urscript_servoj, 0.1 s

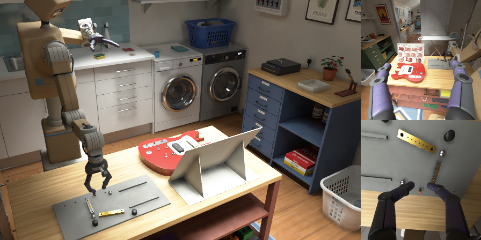R joints 3 25 82 78 5 -104 83, 66 -691 90, 0 2 -100, -99 -16 0, 26, tips 0 -22 146, 0 21 146. L joints 68 26 -47 139 -54 -21 -165, 294 -60 514, 21 -95 -21, -98 -21 0, 126, tips 0 75 146, 0 -74 147. Torso joints 675. Base. Camera -127 -1806 979, 40 79 -46, 90 -44 3
servoj([0.0438, 0.4340, 1.4262, 1.3534, 0.0849, -1.8116, 1.4554]) # right
rq_move(203) # right
set_thumb([0.000, -0.022, 0.146]) # right
set_index([0.000, 0.021, 0.146]) # right
servoj([1.1795, 0.4569, -0.8141, 2.4252, -0.9438, -0.3673, -2.8793]) # left
rq_move(0) # left
set_thumb([0.000, 0.075, 0.146]) # left
set_index([0.000, -0.074, 0.147]) # left
set_torso([0.675])
set_base([0.000, 0.000, 0.0000])

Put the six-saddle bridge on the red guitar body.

servoj([0.0107, 0.4429, 1.5393, 1.3487, -0.0073, -1.7964, 1.5648]) # right
rq_move(202) # right
set_thumb([0.000, -0.021, 0.145]) # right
servoj([1.1811, 0.4566, -0.8137, 2.4235, -0.9443, -0.3665, -2.8786]) # left
